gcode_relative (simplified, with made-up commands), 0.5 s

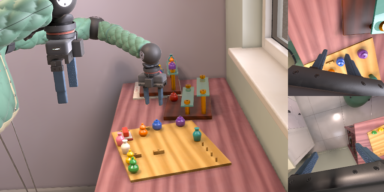R 524 -526 1179, 0 0 -100, 0 100 0, 110. L 687 262 865, 0 0 -100, 92 -38 0, 50. Base. Camera 755 -1461 1463, -6 95 -31, 100 4 -7

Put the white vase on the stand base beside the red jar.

T1 G91 G1 X-0.2 Y-0.1 Z0.0
T2 G91 G1 X-41.5 Y-113.4 Z1.0 A0.0 B-0.3 C12.6 S50.4
